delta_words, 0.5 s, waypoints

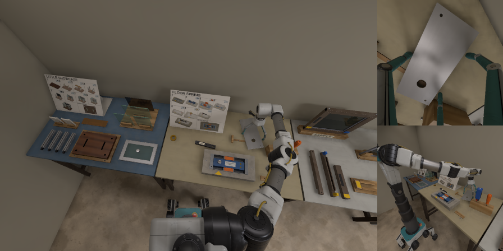R 497 1132 596, 14 99 -1, 99 -14 9, 157, tips 0 -89 199, 72 41 199, -71 41 199. Base. Camera 1158, 0 87 50, 100 1 0

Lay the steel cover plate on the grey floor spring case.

R close 20t500500500i486492500m511493500 B500500500
